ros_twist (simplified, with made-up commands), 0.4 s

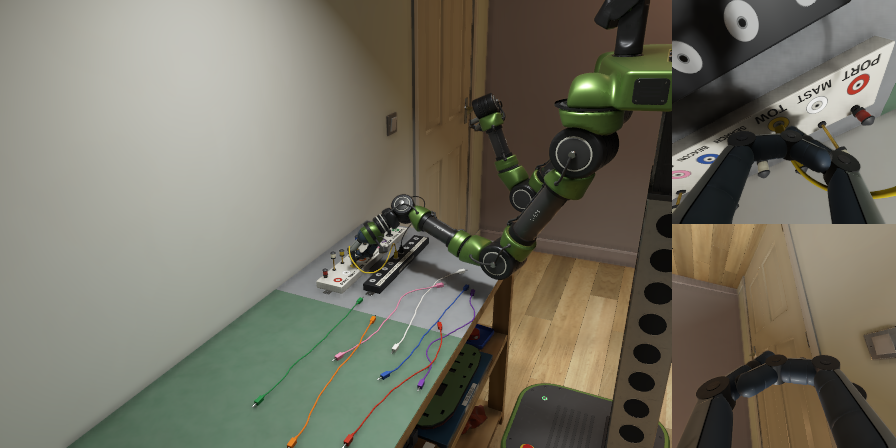R 538 -508 1142, 57 -63 -53, 78 62 9, 0, tips 0 -17 145, 12 -21 97, -12 20 147. L 727 178 852, 50 6 -87, 44 84 31, 0, tips 0 9 146, 12 21 98, -12 -11 144. Base. Camera -52 1500 1624, 50 -78 -39, -85 -52 -7

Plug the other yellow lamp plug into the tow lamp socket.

right_twist: {linear: {x: 0.000, y: 0.000, z: 0.000}, angular: {x: 0.00, y: 0.00, z: 0.00}}
right_gripper: {position: 0.000}
right_thumb: {thumb_x: 0.000, thumb_y: 0.000, thumb_z: 0.000}
right_index: {index_x: 0.000, index_y: 0.000, index_z: 0.000}
right_middle: {middle_x: 0.000, middle_y: 0.000, middle_z: 0.000}
left_twist: {linear: {x: -0.001, y: 0.002, z: -0.025}, angular: {x: 0.00, y: 0.00, z: 0.00}}
left_gripper: {position: 0.000}
left_thumb: {thumb_x: 0.000, thumb_y: 0.000, thumb_z: 0.000}
left_index: {index_x: 0.000, index_y: 0.000, index_z: 0.000}
left_middle: {middle_x: 0.000, middle_y: 0.000, middle_z: 0.000}
cmd_vel: {linear: {x: 0.000, y: 0.000}, angular: {z: 0.000}}
